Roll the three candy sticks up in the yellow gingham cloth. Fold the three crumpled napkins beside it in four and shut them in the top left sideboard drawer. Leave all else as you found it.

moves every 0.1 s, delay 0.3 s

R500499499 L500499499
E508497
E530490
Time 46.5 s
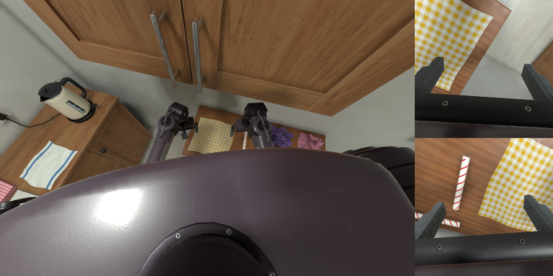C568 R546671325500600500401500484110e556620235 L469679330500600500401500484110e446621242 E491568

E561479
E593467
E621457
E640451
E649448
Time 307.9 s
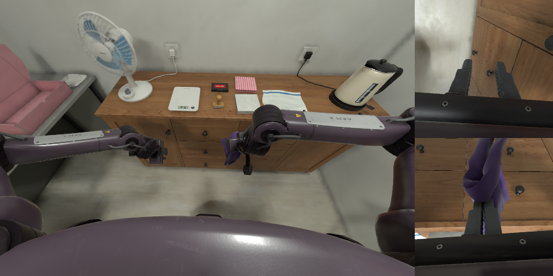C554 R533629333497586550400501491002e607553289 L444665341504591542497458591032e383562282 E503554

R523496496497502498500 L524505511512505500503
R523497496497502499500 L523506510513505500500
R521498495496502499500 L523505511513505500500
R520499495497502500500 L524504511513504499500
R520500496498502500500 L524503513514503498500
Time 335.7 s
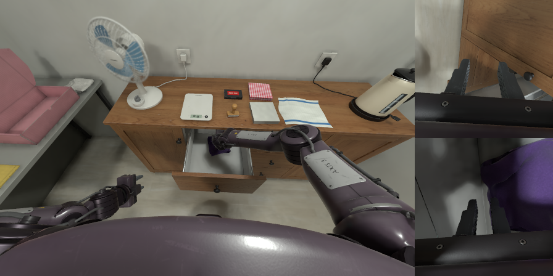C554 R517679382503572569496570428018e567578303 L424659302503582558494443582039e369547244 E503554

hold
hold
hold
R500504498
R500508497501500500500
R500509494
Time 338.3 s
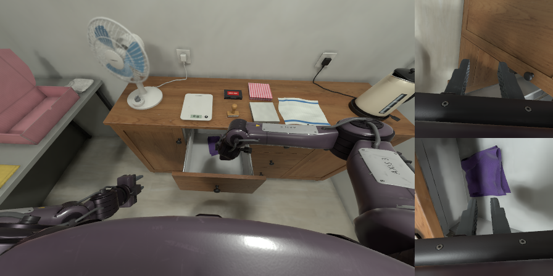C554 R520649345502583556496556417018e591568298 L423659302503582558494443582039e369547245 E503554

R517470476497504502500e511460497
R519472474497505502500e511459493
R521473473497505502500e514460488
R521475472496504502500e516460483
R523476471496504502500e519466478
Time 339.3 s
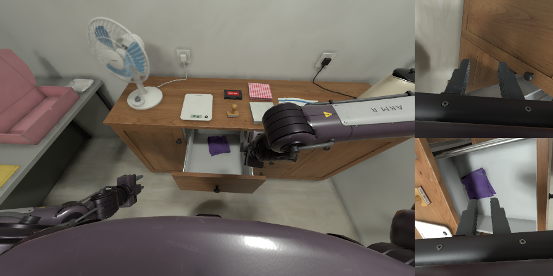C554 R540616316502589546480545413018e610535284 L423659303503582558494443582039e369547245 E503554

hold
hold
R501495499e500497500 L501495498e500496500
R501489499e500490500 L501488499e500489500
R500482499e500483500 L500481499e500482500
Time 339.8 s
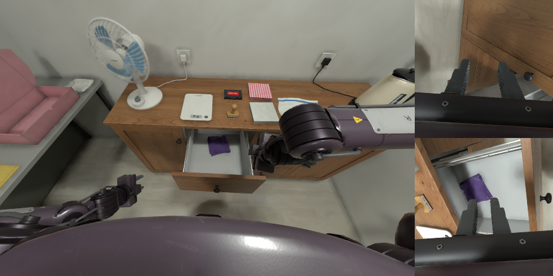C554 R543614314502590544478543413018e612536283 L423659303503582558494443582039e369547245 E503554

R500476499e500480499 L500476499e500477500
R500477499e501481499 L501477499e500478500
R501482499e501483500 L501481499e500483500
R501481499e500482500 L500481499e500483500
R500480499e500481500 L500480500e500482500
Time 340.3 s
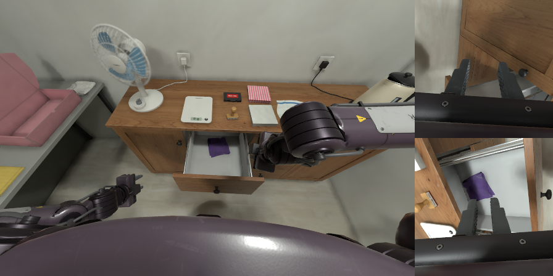C554 R543612314502590544478543413018e612535282 L423658302502582558494443582039e369545245 E503554

R500482499e500483500 L501482499e500484500
R501483499e500484500 L501483499e500485500
R501483499e500483500 L501482499e500484500
R501483499e500483500 L500483499e500484500
R500482499e500483500 L500483499e500484501
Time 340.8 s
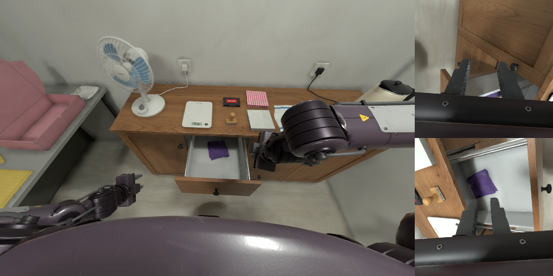C554 R543612314502590544478543413018e612534282 L423657303503582557494443582039e369544245 E503554

R500485499e500485501 L501485499e500487501
R501492499e500489502 L501491498e500493500
hold
hold
hold
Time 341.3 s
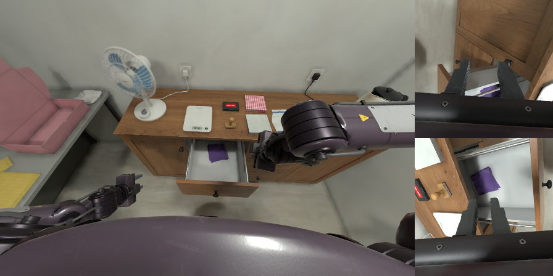C554 R543613314502590544478544413018e612535283 L423658303502582558494443582039e369546245 E503554

hold
hold
B499498498
B495493494
B491487488
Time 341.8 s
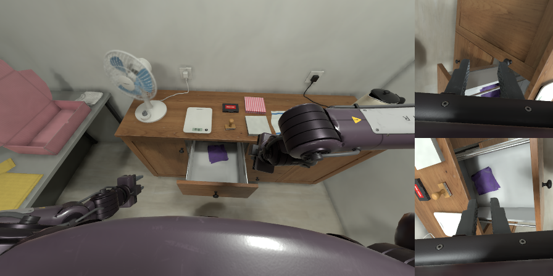C554 R543615314502590544478543413018e612537283 L423660302503582558494443582039e369548245 E503554

R503499497 L503498498 B486481482
B482475477
B478470473
B475466468
B471461463
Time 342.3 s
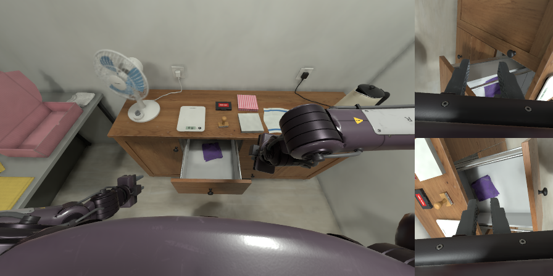C554 R544615313502590544478543413018e611537284 L424660302503582557494443582039e368548244 E503554

B467457459
B464453456
B462450452
B461448450
B459446449
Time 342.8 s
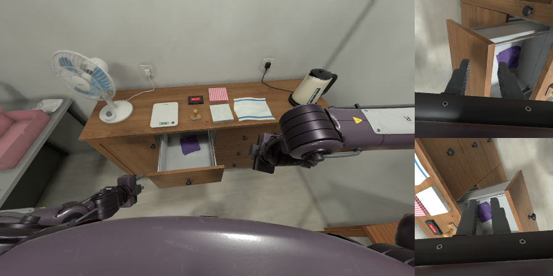C554 R543615313502590544478543413018e613537282 L424660302503582557494443582039e369548244 E503554

B457445447
B457444446
B457444447
B458445448
B459446448
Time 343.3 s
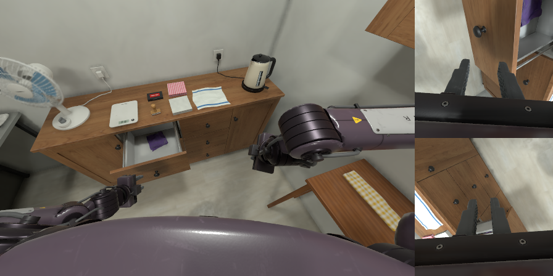C554 R543615314502590544478543413018e612537282 L423660302503582558494443582039e369548244 E503554

B460448450
B462450453
B465454456
B467457459
B470461462
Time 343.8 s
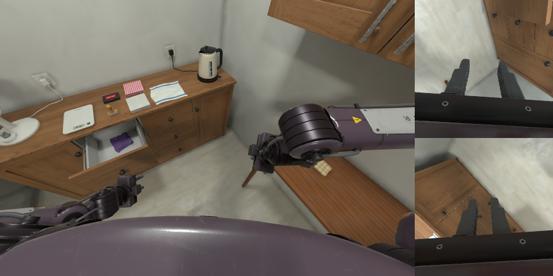C554 R543615314502590544478543413018e607537287 L423659302502582557494443582039e365548244 E503554

B474465467
B478470472
B482475477
B487481482
B491487488
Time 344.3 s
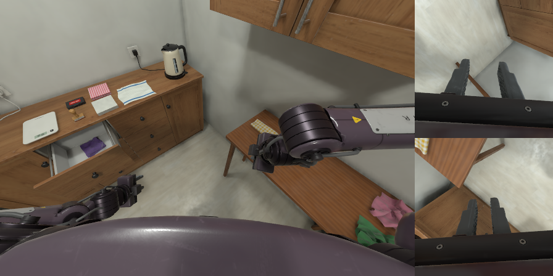C554 R543615314502590544478543413018e609537286 L423659303502582558494443582039e366548245 E503554

B495493493
B499497496
B504498491
B508497481
B511494469
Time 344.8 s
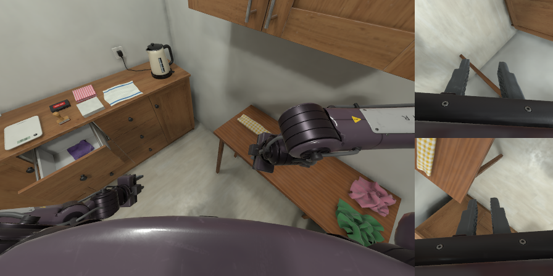C554 R543615314502590544478543413018e611537283 L423659303502582558494443582039e368548245 E503554

B514491458
B517489449
B520487442
B522485435
B524484429
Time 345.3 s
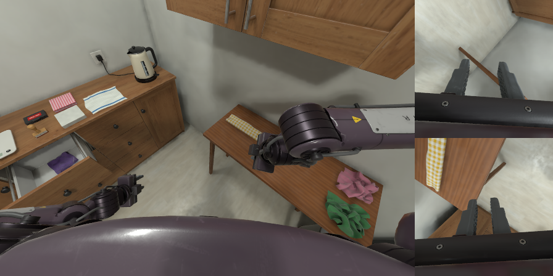C554 R543615314502590544478543413018e613537283 L424660303503582558494443582039e369548245 E503554

B525484425
B526484423
B526483423
B526483424
B525483426
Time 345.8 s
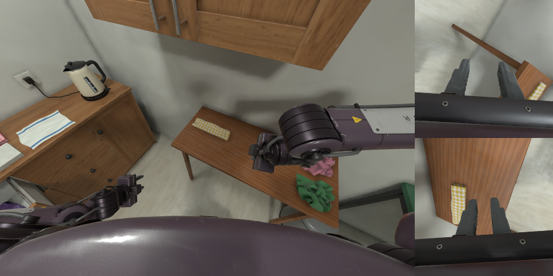C554 R543615314502590544478543413018e612537282 L423660303503582557494443582039e369548244 E503554

B523485430
B521486437
B519488444
B516490452
B513492462
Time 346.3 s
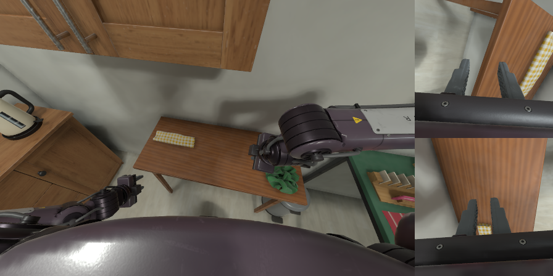C554 R543615314502590544478543413018e609537284 L423660302502582557494443582039e367548240 E503554

B510494472
B506497483
hold
hold
hold
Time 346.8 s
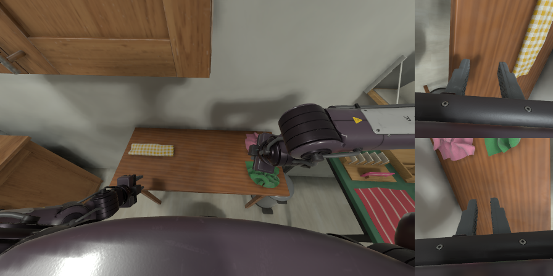C554 R543615314502590544478543413018e611537283 L423659302502582557494443582039e368548243 E503554

hold
hold
hold
hold
hold
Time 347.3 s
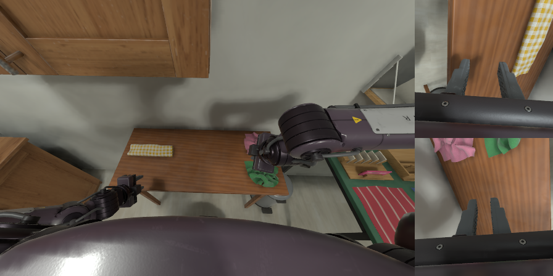C554 R543614314502590544478543413018e612537283 L423660303503582558494443582039e369548245 E503554

hold
E490506
E470518
E449531
E443534
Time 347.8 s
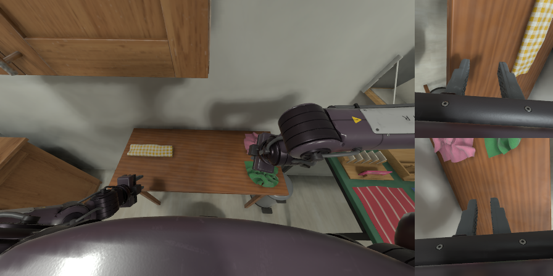C554 R543614314502590544478543413018e612537283 L423660303502582558494443582039e369548245 E503554

E457526
hold
hold
hold
hold
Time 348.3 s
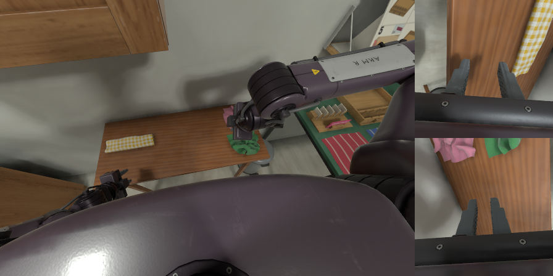C562 R522612324492590543500543410018e597534311 L409657285489582556475443578039e370545215 E489563

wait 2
R503505506497507502512e500495498
R504511513495514503511e499489499
R504513515494517504500e495488500
R504514514493517504500e496490500
R504515513494517504500e497498502
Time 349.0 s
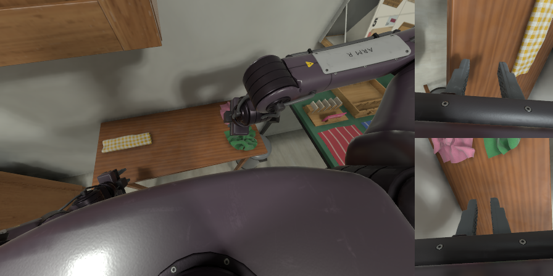C563 R522614327493591541493541409018e595532312 L408657284488582556474443578039e370545214 E488563

R504515512494516505500e499507502
R504517511494516505500e501509502
R504517511494517504500
R503518510494517504500
R503518510494516504497
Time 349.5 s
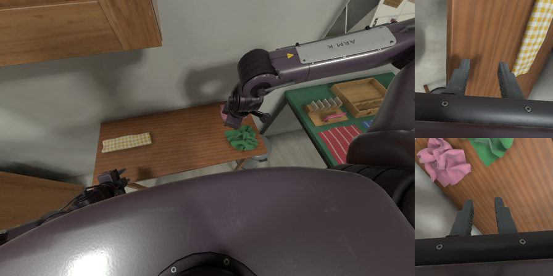C563 R523621334497595532464529411029e594531312 L408657284488582556474443578039e370545214 E488563

R503519508494516504500
R502519508494516504500
R502520507494516504500
R502520506494517504500
R502521506494516503500
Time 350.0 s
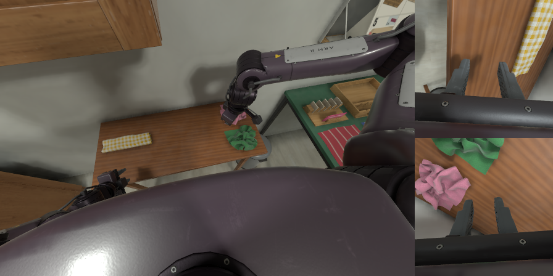C563 R525633340498598520433514427026e593538314 L408657284488582556474443578039e370545214 E488563

R502522506495514501500
R502523506496514500500e489511507
R502524505496514500500e488511507
R502526504496514500500e489513506
R502527503496514500500e487517506
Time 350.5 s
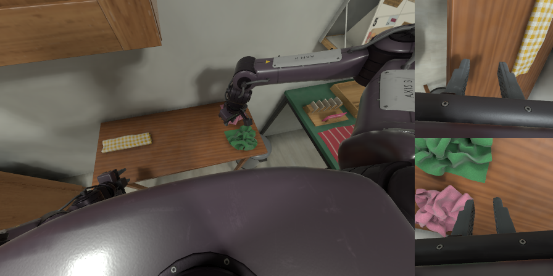C563 R525645344499600510414504449026e589545317 L408657284488582556474443578039e370545214 E488563

R501527503496513500500e488516505
R501526503496513501500
R501516501498508500500
hold
hold
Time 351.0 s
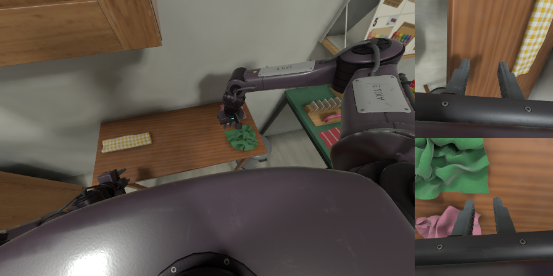C563 R526660347500600501404501473026e583553320 L408657283488582556474443578039e370545214 E488563

R501499499500500501500
hold
R501502499
R501510499
R502519499
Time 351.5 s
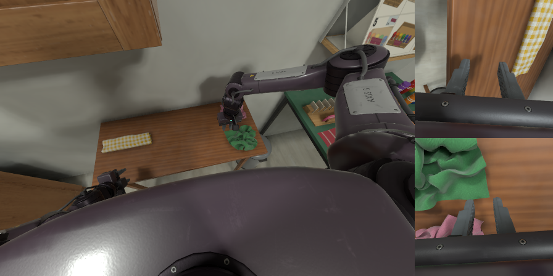C563 R526663347500600500402500478026e583554320 L408657284488582556474443578039e370545214 E488563

R502520500
R502516500
R502512499
R501509499
R501505499
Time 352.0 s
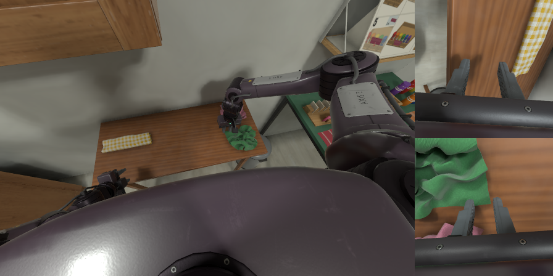C563 R526670347500600500402500478026e581559320 L408657283488582556474443578039e370545214 E488563

R501503499
hold
hold
hold
R501501499500500500497
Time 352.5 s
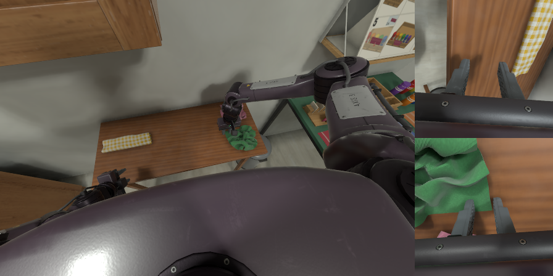C563 R526674347500600500403500478026e580561320 L408657284488582556474443578039e370545214 E488563

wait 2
R502500499
hold
R503501500500500500497
R504501500
R504500500500500500497
hold
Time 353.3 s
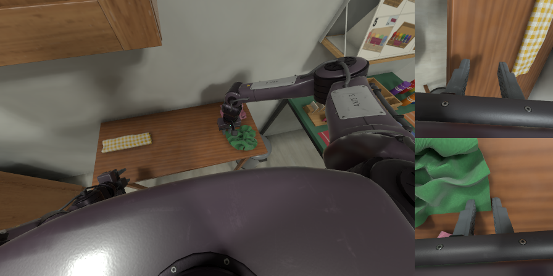C563 R526674347500600500403500478020e580561320 L408657284488582556474443578039e370545214 E488563

R502501499500500500497
R503501499
R504501500500500500497
R504501500
R504501500500500500497
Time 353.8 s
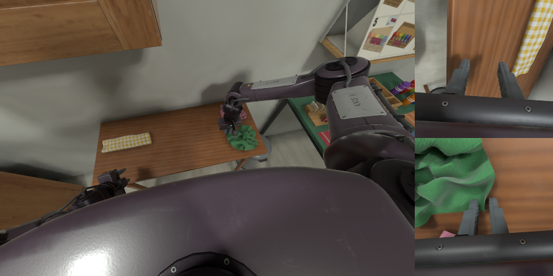C563 R527674348500600500403500478014e580561320 L408657284488582556474443578039e370545214 E488563

R504501500
hold
R503501499
hold
hold
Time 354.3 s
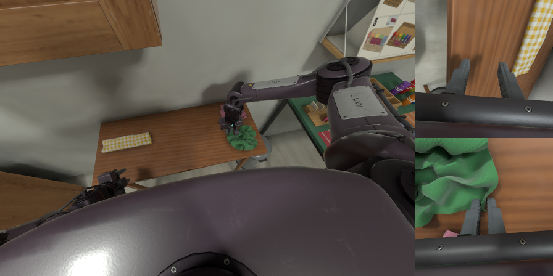C563 R529674348500600500403500478009e581560320 L408657284488582556474443578039e370545214 E488563

R501501499500500500497
Re496497502
hold
hold
hold
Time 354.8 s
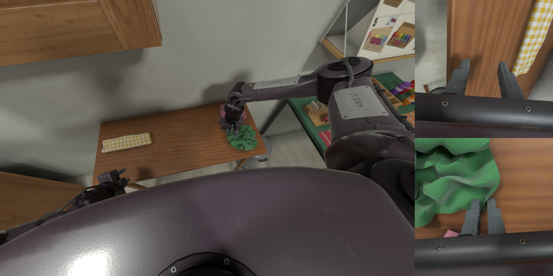C563 R529674348500600500403500478009e581560320 L408657284488582556474443578039e370545214 E488563

R502502499500501500497
hold
R501501499500500500500
hold
hold
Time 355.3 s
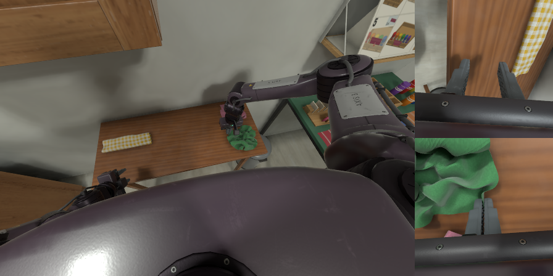C563 R529674348500600500402500478001e581559320 L408657284488582556474443578039e370545214 E488563

R500490499503498501507 L507495507499502496500
R499479499506496502500 L512490514498505492503
R498474499508495503500 L514488515497506491500
R498474498508495502500 L515488514496505490500
R496473498508496502500 L515489514496505490500
R494473499507496502500 L514490514497506490500
R494474499507495503500e510488494 L515491515497506490500
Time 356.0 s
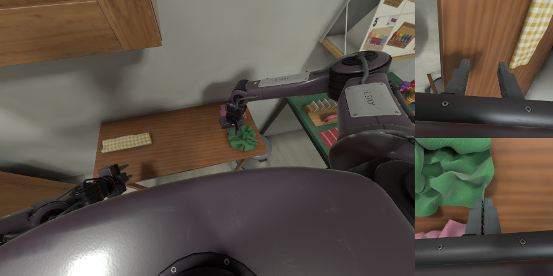C563 R528666347497600509404500472002e588554317 L413653289501584554473448581039e370541213 E488563

R494474499508495503500e511487494 L516491516497505490500
R493473499509495504500e513489493 L517492516497505490500
R491472500510495505500 L516493515497505491503
R490472500510495505500 L516493515497506491500
R488471500510495505500 L517493515497506490504
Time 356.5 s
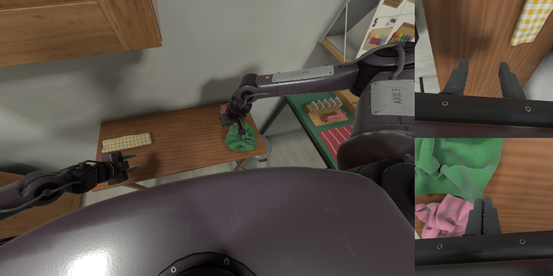C563 R525652347491597524407500464002e596548313 L421649298523585548472459587042e370546215 E488563

R487471499511495505500 L517496515497505490500
R485470498511495506500 L517497515497505490500
R485471498511494506500e508492494 L518498515497504490500
R485471499511494505500e506493495 L518498516497503491500
R485472498511495505500e506497495 L518498516497502491500
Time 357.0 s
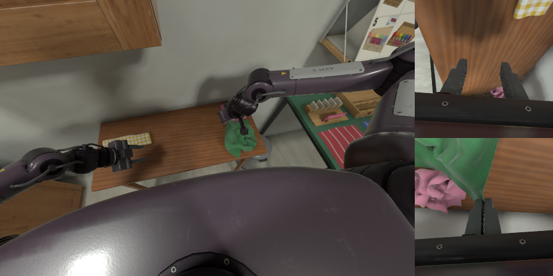C563 R519637347480590539410499456002e601545309 L429646306541582540475468591046e370555218 E488563

R485472498510495506500 L518498516497502490500
R485472498510495506500 L519499516497502490500
R486473498509495507500 L520499515497502491500
R485474498509495507500 L520499515497501491500
R485474498509495507500 L520499516497501490500
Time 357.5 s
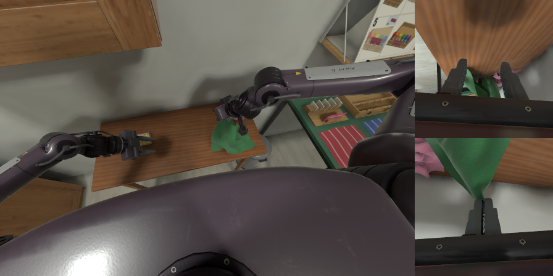C563 R509620347465576554416500446002e607542304 L440645316560574532475479595046e373572228 E488563

R484474498509496507500 L520499516497502490500
R484474498509496508500e505501495 L520499516497502490500
R483475498510495508500e504499496 L520500516497502490500
R483475497510495507500e502501497 L521500517497502491500
R484476497509495507500 L521501516497502491500
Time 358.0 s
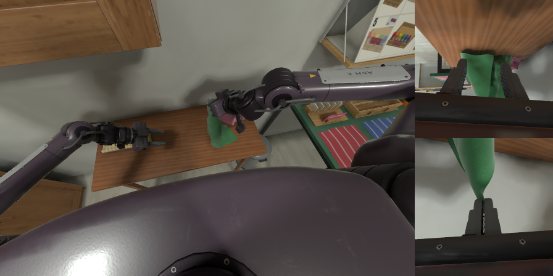C563 R500605346451561562421499439002e610543300 L451645326573563525475490596046e378583239 E488563

R485478498508496507500 L520501515497502491500
R491486498505497504500 L512500509
R497494498 L504500502500500498500
hold
hold
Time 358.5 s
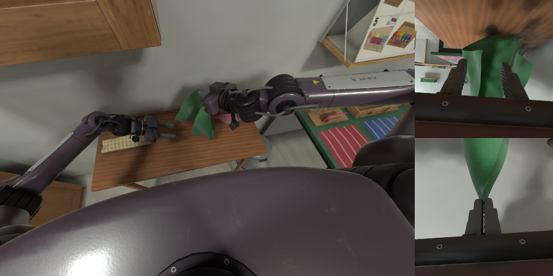C563 R492593345439543566426500433002e611544299 L461645335584551519478500598046e386590250 E488563

R500500499
hold
R500501499
R500501499
hold
